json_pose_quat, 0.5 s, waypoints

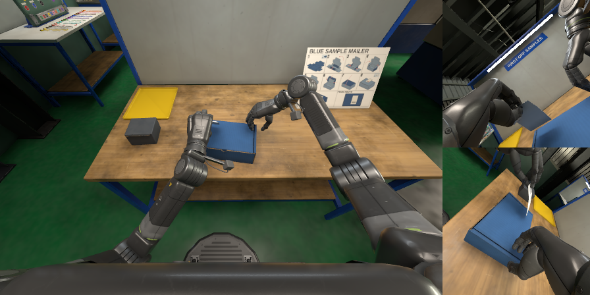R 540 -156 956, 7 -1 -100, 16 99 0, 28, tips 15 26 124, 21 68 125, 4 69 126, -12 69 122, -27 71 109. L 497 46 1038, 85 -4 -52, -52 12 -85, 0, tips 16 -40 123, 22 -50 125, 4 -51 125, -12 -46 121, -28 -49 110. Base. Head 0 52. Camera 73 -1 1427, 61 0 -79, 0 -100 0
{"right": {"position": [0.540, -0.156, 0.956], "rotation": [0.037, 0.082, 0.996, -0.004], "gripper": 0.028, "thumb": [0.015, 0.026, 0.124], "index": [0.021, 0.068, 0.125], "middle": [0.004, 0.069, 0.126], "ring": [-0.012, 0.069, 0.122], "little": [-0.027, 0.071, 0.109]}, "left": {"position": [0.497, 0.046, 1.038], "rotation": [0.351, -0.572, 0.660, -0.338], "gripper": 0.000, "thumb": [0.016, -0.040, 0.123], "index": [0.022, -0.050, 0.125], "middle": [0.004, -0.051, 0.125], "ring": [-0.012, -0.046, 0.121], "little": [-0.028, -0.049, 0.110]}, "base": [0.000, 0.000, 0.000], "head": [-0.001, 0.901]}

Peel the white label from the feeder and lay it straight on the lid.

{"right": {"position": [0.541, -0.157, 0.956], "thumb": [0.015, 0.025, 0.124], "ring": [-0.013, 0.069, 0.122]}, "left": {"position": [0.500, -0.048, 1.032], "rotation": [0.347, -0.550, 0.678, -0.342], "thumb": [0.016, -0.050, 0.119], "index": [0.020, -0.043, 0.122], "middle": [0.004, -0.047, 0.124], "ring": [-0.013, -0.047, 0.121]}}
